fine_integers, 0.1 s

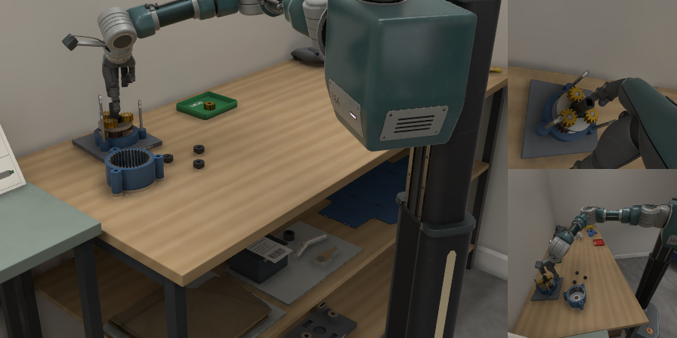R 444 -588 149, -1 2 -100, 0 -100 -2, 95, tips 15 -8 124, 23 102 125, 7 102 125, -10 40 66, -21 39 60. Base. Camera 514 959 731, -23 -86 -45, -97 26 1
44360,-58804,14852,-31231,-29,130,9506,1476,-826,12404,2340,10168,12490,659,10192,12527,-1011,4038,6625,-2145,3898,5952,0,0,0

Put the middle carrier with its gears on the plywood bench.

44549,-63119,14734,-31403,-303,48,9525,1490,-842,12400,2335,10175,12487,658,10212,12525,-1017,4047,6613,-2135,3885,5915,0,-3,-2
